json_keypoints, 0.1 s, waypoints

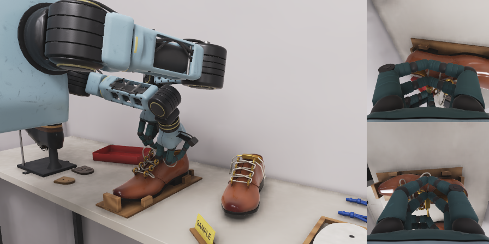R 482 11 143, 1 17 -98, 100 -5 0, 0, tips 19 -5 131, 19 7 131, -19 6 131, -19 -7 131. L 483 -92 113, 48 24 -84, -88 11 -47, 0, tips 19 5 108, 19 -4 109, -19 -5 109, -19 5 109. Base. Camera -231 -683 396, 77 61 -18, 62 -79 -2
{"right": {"points": [481.0, -9.5, 261.1, 471.6, 11.7, 142.9, 491.6, 10.7, 142.8], "thumb": [18.6, -5.3, 131.4], "index": [18.6, 6.9, 131.4], "middle": [-18.6, 5.7, 131.1], "ring": [-18.6, -7.1, 130.9]}, "left": {"points": [424.7, -120.7, 214.4, 474.0, -90.4, 108.8, 491.5, -92.6, 118.2], "thumb": [18.6, 4.7, 107.6], "index": [18.6, -4.4, 108.7], "middle": [-18.6, -5.0, 108.8], "ring": [-18.6, 5.3, 108.8]}, "base": [0.0, 0.0, 0.000]}

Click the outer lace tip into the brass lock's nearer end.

{"right": {"points": [480.5, -10.2, 261.2, 471.6, 12.2, 143.2, 491.9, 11.2, 143.2], "thumb": [18.6, -2.2, 129.5], "index": [18.6, 0.5, 129.0], "middle": [-18.6, 1.2, 129.5], "ring": [-18.6, -2.8, 129.3]}, "left": {"points": [424.6, -117.6, 214.7, 473.5, -87.2, 108.9, 491.5, -89.5, 118.6], "thumb": [18.6, -6.6, 97.3], "index": [18.6, 14.4, 89.9], "middle": [-18.6, 13.7, 89.9], "ring": [-18.6, -13.2, 90.0]}}
